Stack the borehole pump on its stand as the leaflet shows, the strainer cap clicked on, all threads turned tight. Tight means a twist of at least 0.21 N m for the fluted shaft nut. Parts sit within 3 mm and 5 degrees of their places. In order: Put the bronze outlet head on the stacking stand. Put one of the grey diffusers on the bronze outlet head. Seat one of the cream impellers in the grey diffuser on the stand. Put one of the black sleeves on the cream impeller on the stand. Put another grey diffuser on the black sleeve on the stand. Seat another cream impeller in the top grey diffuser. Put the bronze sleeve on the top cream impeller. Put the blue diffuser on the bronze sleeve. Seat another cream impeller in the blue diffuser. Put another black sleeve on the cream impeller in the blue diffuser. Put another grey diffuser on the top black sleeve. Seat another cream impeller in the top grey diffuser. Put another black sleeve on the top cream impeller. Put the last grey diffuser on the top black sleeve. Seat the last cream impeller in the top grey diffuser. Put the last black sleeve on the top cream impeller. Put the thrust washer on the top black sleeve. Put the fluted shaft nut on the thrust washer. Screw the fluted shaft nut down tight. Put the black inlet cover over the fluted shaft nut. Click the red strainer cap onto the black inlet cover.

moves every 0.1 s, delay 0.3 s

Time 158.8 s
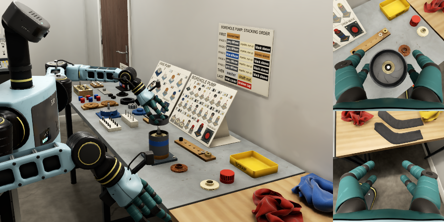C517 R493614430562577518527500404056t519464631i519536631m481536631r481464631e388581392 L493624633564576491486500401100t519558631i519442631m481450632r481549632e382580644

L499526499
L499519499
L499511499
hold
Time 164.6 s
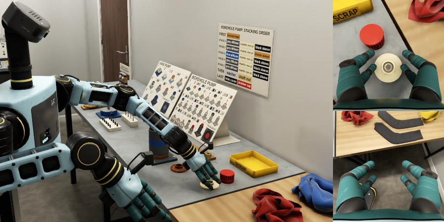C517 R493614430562577518527500404056t519464631i519536631m481536631r481464631e388581392 L543666571564577502504500400057t519537631i519463631m481464631r481537631e454600619

Lt500488498i500519497m500520497r500480497
Lt500477493i500535488m500536488r500464488
Lt500470489i500543480m500546479r500454479
Lt500479492i500531484
Lt500513506i500480508m500508500r500492500
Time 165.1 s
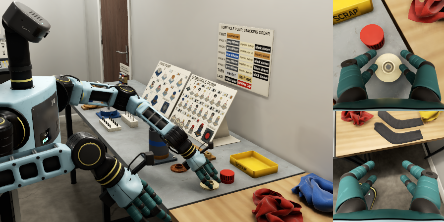C517 R493614430562577518527500404056t519464631i519536631m481536631r481464631e388581392 L543666571564577502504500400038t519528630i519474630m481467631r481533631e454599619

L499497500m500509500r500490500
L499492500m500511499r500489499
L499484501m500512499r500488499
L495474507500501500500i500495501m500514498r500486498
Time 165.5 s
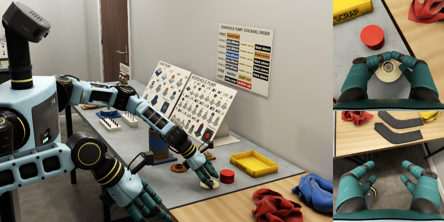C517 R493614430562577518527500404056t519464631i519536631m481536631r481464631e388581392 L543666571564577502504500400007t519516628i519493625m481467632r481533631e454599619

L489466513500502500500m500515498r500485498
L479462525500504500500m500516497r500483497
L471463536500506500500m500518497r500482497
L465464544500508500500m500519496r500481496
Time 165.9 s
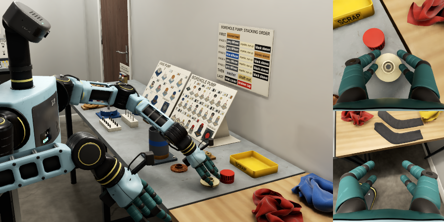C517 R493614430562577518527500404056t519464631i519536631m481536631r481464631e388581392 L542659572564577502503500400034t519525631i519475631m481467632r481533632e452596622

L462466547500509500500m500520496r500480496
L461466548500509500500m500522495r500478495
L460466549500509500500m500523495r500477495
L460467549500509500500m500524494r500476494
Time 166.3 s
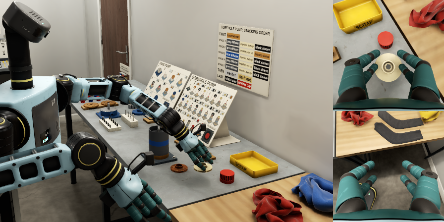C517 R493614430562577518527500404056t519464631i519536631m481536631r481464631e388581392 L534649583564577498497500400034t519526631i519475631m481467632r481533632e439590635

L460467549500509500500m500525493r500474493
L460468549500509500500m500527493r500473493
L460468550500509500500m500528492r500472492
L459469550500509500500m500529491r500471491
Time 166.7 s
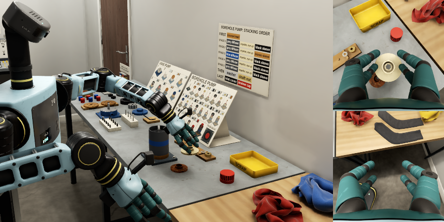C517 R493614430562577518527500404056t519464631i519536631m481536631r481464631e388581392 L521638598564576492487500401034t519526631i519475631m481467632r481533632e420585644

L459471550500509500500m500530491r500470491e443495502
L459476551499509500500m500531490r500469490e445499497
L460482550499509500500m500533489r500467489
L464492545499508500500m500534488r500466488
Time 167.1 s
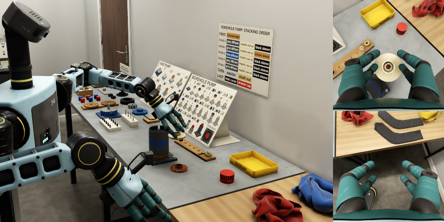C517 R493614430562577518527500404056t519464631i519536631m481536631r481464631e388581392 L507628615563577485476501403034t519526631i519475631m481467632r481533632e400581647

L470499536500506500500m500535488r500465488
L480502524500504500500m500536487r500464487
Lm500537486r500463486
L495501505m500538485r500462485
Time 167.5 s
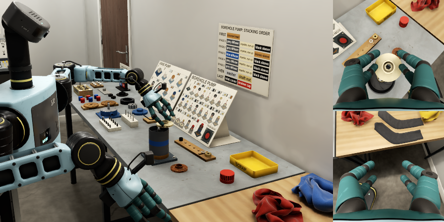C517 R493614430562577518527500404056t519464631i519536631m481536631r481464631e388581392 L497624628561576479468500405034t519526631i519475631m481467632r481533632e386582645

Lm500539484r500461484
Lm500540484r500460484
Lm500540483r500459483
L498500500m500541483
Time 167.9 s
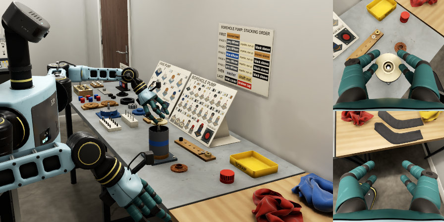C517 R493614430562577518527500404056t519464631i519536631m481536631r481464631e388581392 L493624633561576478466500406034t519526631i519475631m481467632r481533632e383582645

L498506500m500542483r500458483
L498512500m500542482r500457482
L498517500m500543482
L498518500m500544482r500456482
L498517500m500544481r500456481
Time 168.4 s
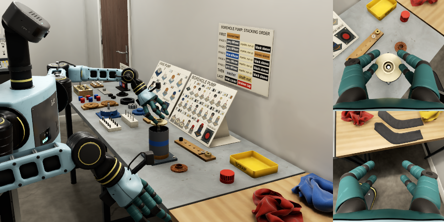C517 R493614430562577518527500404056t519464631i519536631m481536631r481464631e388581392 L493627633560577478466500406034t519526631i519475631m481467632r481533632e383582645

L499515500m500545481r500455481
L499510500
hold
hold
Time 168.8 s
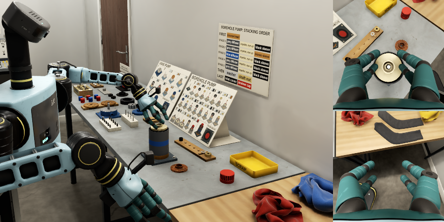C517 R493614430562577518527500404056t519464631i519536631m481536631r481464631e388581392 L493632633560577478466500406034t519526631i519475631m481467632r481533632e384582645

hold
L499500500
hold
Lm500524494r500476494
Lm500493500r500507500
Lm500491500r500509500
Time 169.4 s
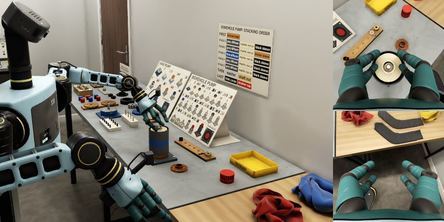C517 R493614430562577518527500404056t519464631i519536631m481536631r481464631e388581392 L493633633560577478466500406034t519526631i519475631m481467632r481533632e384582645

Lm500488500r500512500
Lm500493499r500506499
Lm500493499r500506499
hold
hold
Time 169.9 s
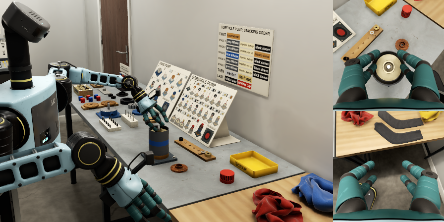C517 R493614430562577518527500404056t519464631i519536631m481536631r481464631e388581392 L493633633560577478466500406034t519526631i519475631m481464632r481536632e384581645

Lm500495500
Lm500496501r500505501
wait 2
L501489503500499500500t500496500i500503500m500512499r500488499
L505478508500497500500
L514472522500492500500t500497500m500512499r500488499e510501503
L522476537500487500500t500496499i500506499m500504499r500496499e518502504
L528492548500483500500t500489497i500517495m500514496r500486496e526501505
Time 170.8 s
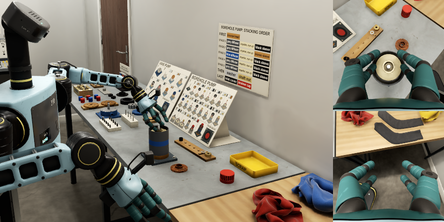C517 R493614430562577518527500404056t519464631i519536631m481536631r481464631e388581392 L493632633560577478466500406032t519524631i519476631m481467632r481533632e384581645

L532509554500481500500t500501500i500499500m500503500r500497500e530502506
L532525554500480499500i500496501
L531535553501480499500
L528542550501481499500
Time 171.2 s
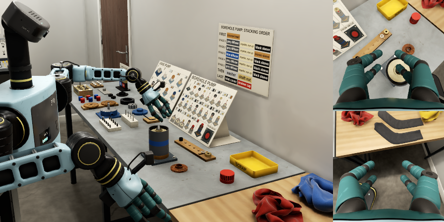C517 R493614430562577518527500404056t519464631i519536631m481536631r481464631e388581392 L502627647563577488482499402013t519516630i519486629m481481629r481519629e391582646

L526547548501482500500
L525549546501483500500
L524550543502484500500
L521545538502486500500
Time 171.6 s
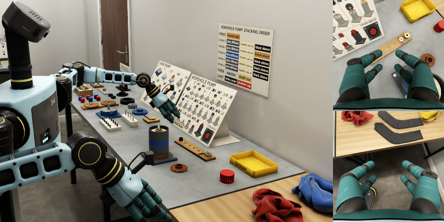C517 R493614430562577518527500404056t519464631i519536631m481536631r481464631e388581392 L512639663564577500502499400027t519522631i519479631m481478631r481522631e403583647

L517537531502488499500
L511524521
hold
hold
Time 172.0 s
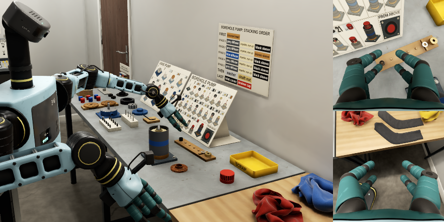C517 R493614431562577518527500404056t519464631i519536631m481536631r481464631e388581392 L519652675563577509516499401027t519522631i519479631m481478631r481522631e416586645

hold
hold
hold
L497509499
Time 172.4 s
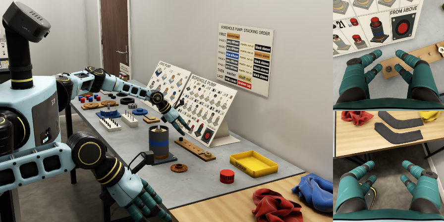C517 R493614431562577518527500404056t519464631i519536631m481536631r481464631e388581392 L521657679563577513521500402027t519522631i519479631m481478631r481522631e420587644

L495517497
L494520497
L496517498
L497511499
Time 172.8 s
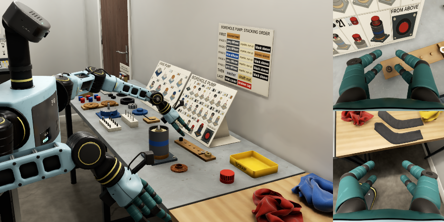C517 R493614430562577518527500404056t519464631i519536631m481536631r481464631e388581392 L520659679563576513521500402027t519522631i519479631m481478631r481522631e420588644

hold
hold
hold
hold
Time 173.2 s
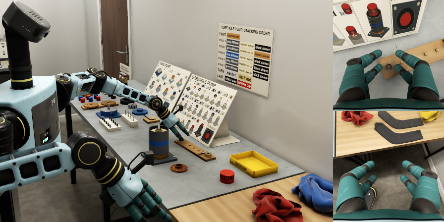C517 R493614431562577518527500404056t519464631i519536631m481536631r481464631e388581392 L520663678563576513521500402027t519522631i519479631m481478631r481522631e421589644

Lm500508500r500492500
Lm500512498r500488498
Lm500512498r500487498
Lm500513496r500487496
Lm500514495r500486495
Lr500486494
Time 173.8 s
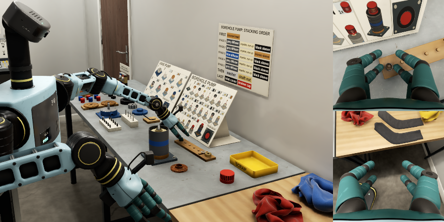C517 R493614430562577518527500404056t519464631i519536631m481536631r481464631e388581392 L519664678563576513521500402027t519522631i519479631m481484631r481516631e421589644

hold
hold
hold
L499491500
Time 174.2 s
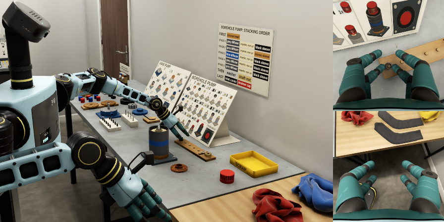C517 R493614431562577518527500404056t519464631i519536631m481536631r481464631e388581392 L519664678563576513521500402027t519522631i519479631m481485631r481515631e421589644

L499481498
L495468491500501500500
L490458482500503500500
L482452470500505500500
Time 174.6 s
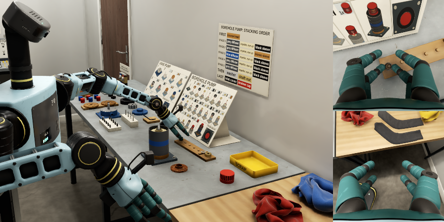C517 R493614431562577518527500404056t519464631i519536631m481536631r481464631e388581392 L519662678563577513521500402027t519522631i519479631m481485631r481515631e420588644

L476450460500507500500
L472449453500508500500
L470450449500509500500e453493502
L468451447500509500500e456496500
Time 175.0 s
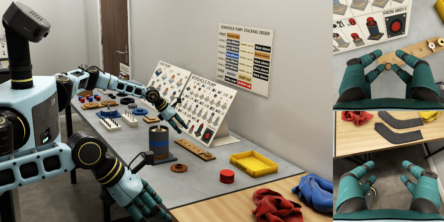C517 R493614431562577518527500404056t519464631i519536631m481536631r481464631e388581392 L515648671563577511517500401027t519522631i519479631m481485631r481515631e409584647

L468454446499509500500e459499497
L466459444499510500500
L466468443499510501500
L468480447499510501500
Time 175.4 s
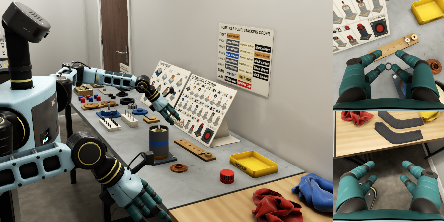C517 R493614430562577518527500404056t519464631i519536631m481536631r481464631e388581392 L504631653564576505507501400027t519522631i519479631m481485631r481515631e394582647

L473491454499509501500
L481498469
L490500482
hold
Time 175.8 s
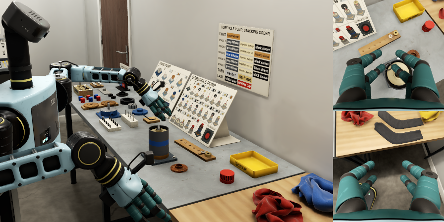C517 R493614430562577518527500404056t519464631i519536631m481536631r481464631e388581392 L495625637564577499497501400027t519522631i519479631m481485631r481515631e384581645

L498500497
hold
hold
L498506500
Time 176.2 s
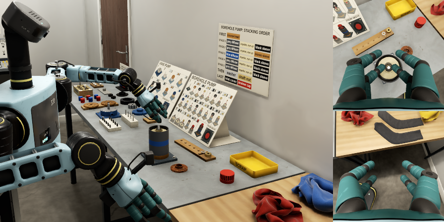C517 R493614430562577518527500404056t519464631i519536631m481536631r481464631e388581392 L494625634564577497495500400027t519522631i519479631m481485631r481515631e382581645

L498512500
L498516500
L498517500e499504501
L498516500e500503500
L498514499
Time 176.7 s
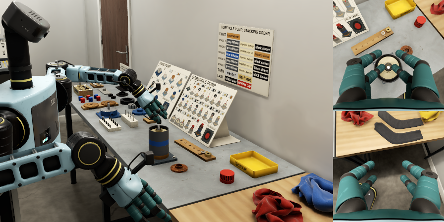C517 R493614430562577518527500404056t519464631i519536631m481536631r481464631e388581392 L493627634564577497495500400027t519522631i519479631m481485631r481515631e382581644

hold
L499505500
L499502500
hold
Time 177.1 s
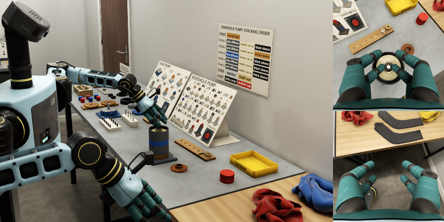C517 R493614430562577518527500404056t519464631i519536631m481536631r481464631e388580392 L493633634564577497495500400027t519522631i519479631m481485631r481515631e382581645

hold
hold
Lm500491500r500509500
Lm500491499r500509499
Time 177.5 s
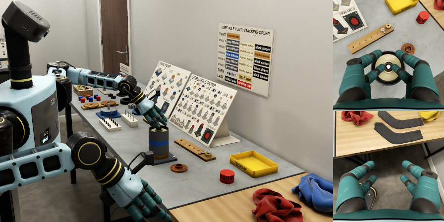C517 R493614430562577518527500404056t519464631i519536631m481536631r481464631e388580392 L493633634564577497495500400027t519522631i519479631m481485631r481515631e382581645

hold
Lm500493500r500507500
Lm500498501r500502501
Lm500501501r500500501
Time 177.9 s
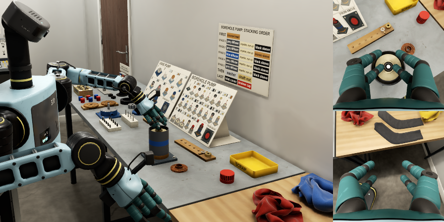C517 R493614430562577518527500404056t519464631i519536631m481536631r481464631e388580392 L493633634564577497495500400027t519522631i519479631m481479630r481521630e382581645

Lr500498501
hold
hold
hold
L499490500
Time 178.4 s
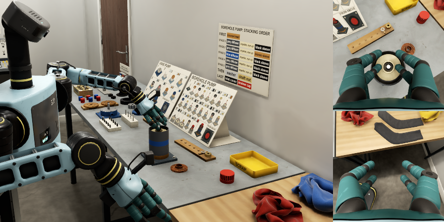C517 R493614430562577518527500404056t519464631i519536631m481536631r481464631e388580392 L493633634564577497495500400027t519522631i519479631m481477631r481523631e383581645

L499481500
L499474500
L499473500
L499480500
hold
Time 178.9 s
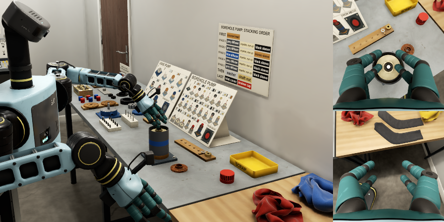C517 R493614430562577518527500404056t519464631i519536631m481536631r481464631e388580392 L493628634564577497495500400027t519522631i519479631m481477631r481523631e382581644

hold
hold
hold
hold
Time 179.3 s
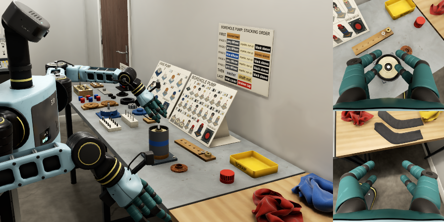C517 R493614430562577518527500404056t519464631i519536631m481536631r481464631e388580392 L493624634564577497495500400027t519522631i519479631m481477631r481523631e382581644

Lt500507502i500493502m500494502r500506502
Lt500521504i500479504m500480504r500520504
Lt500531502i500465502m500466502r500535502
Lt500535498i500462498m500463498r500537498
Lt500525496m500473496r500527496
hold
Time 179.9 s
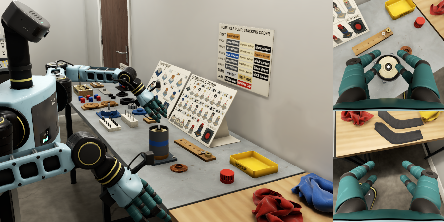C517 R493614430562577518527500404056t519464631i519536631m481536631r481464631e388580392 L493624634564577497495500400052t519535634i519467634m481467634r481533634e382581644

hold
hold
L508504500t500495500i500506500m500506500r500495500
L518509501t500488500i500512500m500512500r500488500
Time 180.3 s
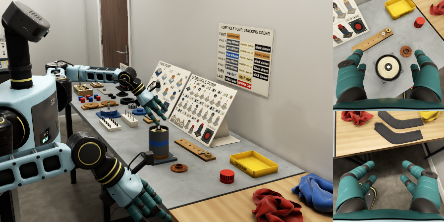C517 R493614430562577518527500404056t519464631i519536631m481536631r481464631e388580392 L493624634564577497495500400112t519565631i519435631m481435631r481565631e382581644

L527513502t500488500i500512500m500512500
L531516503t500489500i500511500m500511500r500490500
L531517503t500489500i500511500m500511500r500490500
L531518503t500488495i500511496m500511496r500489498
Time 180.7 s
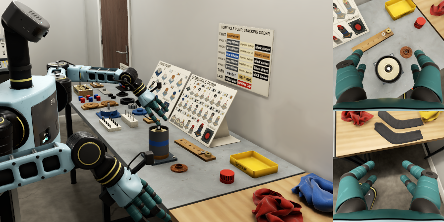C517 R493614430562577518527500404056t519464631i519536631m481536631r481464631e388580392 L496626634564577497495500400099t519557631i519443632m481443631r481558632e387581646

L530519503t500489489i500511491m500511490r500490493
L530520503t500483482i500514484m500515484r500488487
L530521503t500486485i500515484m500515484r500484483
L530522503t500489489i500512487m500512487r500486485
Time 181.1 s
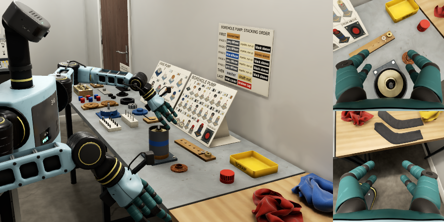C517 R493614430562577518527500404056t519464631i519536631m481536631r481464631e388580392 L507631635563577496495499400071t519543629i519456630m481456630r481546631e397581647

L529522503t500492494i500509491m500509491r500490489
L529522503t500493497i500508494m500508495r500492493
L528522503t500498498i500507497m500507497r500492496
L528522503501500499500t500497499i500503498m500503498r500497498
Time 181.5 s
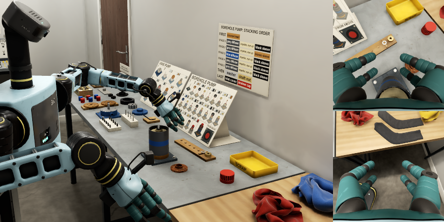C517 R493614430562577518527500404056t519464631i519536631m481536631r481464631e388580392 L517638636564577496495499400038t519526611i519472613m481472613r481529614e408583647

L529523502i500503499m500503499r500496499
L529523502t500497499i500503498m500503498r500497498
L529523503t500500501i500501500m500501500r500499500
L528523503t500500501r500499500
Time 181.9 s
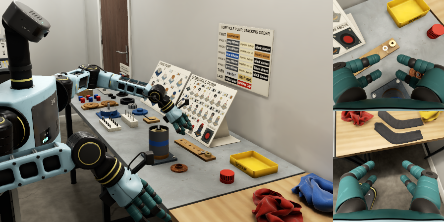C517 R493614430562577518527500404056t519464631i519536631m481536631r481464631e388580392 L526646637564577496495500400027t519521609i519478609m481479609r481522609e418585645

L528523503i500500501e535508485
L527523503
L527522503
L525520503
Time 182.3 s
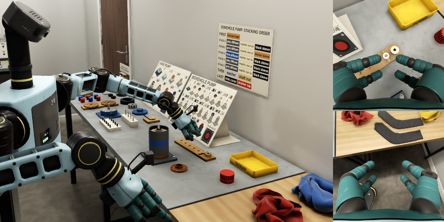C517 R493614430562577518527500404056t519464631i519536631m481536631r481464631e388580392 L536653638564577496495500400025t519520609i519480609m481480609r481520609e428588641

L518515502
hold
hold
hold
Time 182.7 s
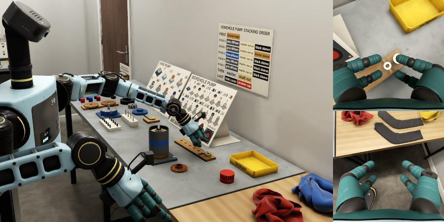C517 R493614430562577518527500404056t519464631i519536631m481536631r481464631e388580392 L544661638564577496495500400024t519520610i519480609m481480609r481520609e438592636

hold
hold
L500503500500502500500
L500507499500505500500
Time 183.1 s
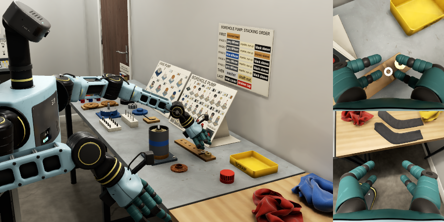C517 R493614430562577518527500404056t519464631i519536631m481536631r481464631e388580392 L546662639564577497495500400024t519520610i519480609m481480609r481520609e439592635

L500509499500507500500
L499509499500507499500
L499509499
L499509500500503500500
